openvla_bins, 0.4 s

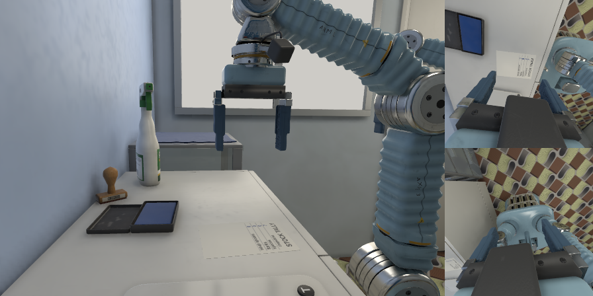R 491 -54 723, -1 99 17, 99 0 11, 94. L 47 -9 430, -1 99 17, 99 0 11, 94. Camera 218, 2 -99 -17

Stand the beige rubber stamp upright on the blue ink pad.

128 128 128 128 128 128 255 121 129 132 132 120 130 236
